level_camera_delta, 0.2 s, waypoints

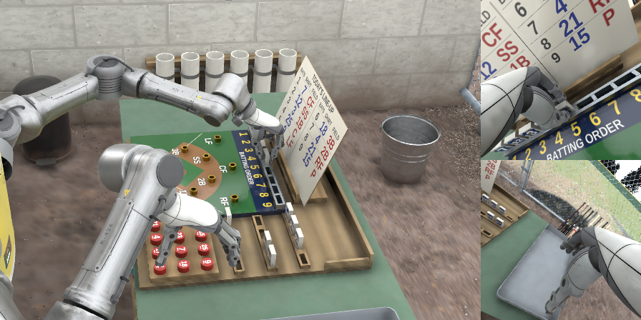R -37 849 924, 0 100 0, 98 0 18, 104, tips 9 -10 133, 25 112 135, 7 113 135, -11 113 131. L 130 1123 1637, 1 100 -1, -98 1 -19, 7, tips 16 -38 134, 25 -60 135, 7 -61 135, -11 -46 60. Base. Camera 2039, 3 57 82, 100 -5 0

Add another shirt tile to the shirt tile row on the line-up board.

R500500500 L500500500501500499493t499480493i498512495m500508497r500500500 B500500500
